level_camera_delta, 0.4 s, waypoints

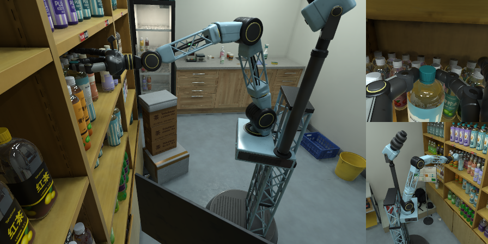R -392 228 763, -95 1 -30, -30 0 95, 23, tips 0 -24 175, 30 98 175, 0 22 178, -30 105 172. Base. Camera 1832, 2 52 85, 100 -3 0

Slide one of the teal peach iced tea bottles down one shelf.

R501495500500500500485t500524490i500497502m500462481r500492504 B500500500
